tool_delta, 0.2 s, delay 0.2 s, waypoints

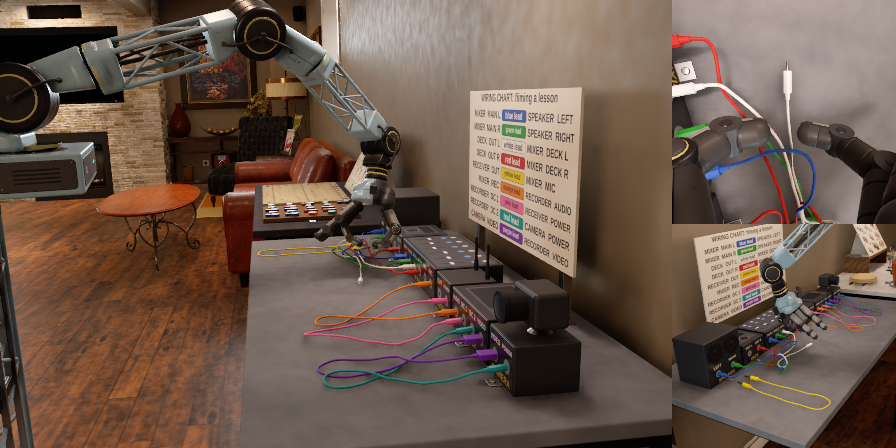R 68 384 1567, -16 94 -31, -98 -12 15, 23, tips 0 -24 158, 30 124 158, 0 22 160, -30 125 157. Camera 469, -1 20 98, 100 3 0

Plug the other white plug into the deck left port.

R491507532506514487501t500499500i500502498m500500500r500500500
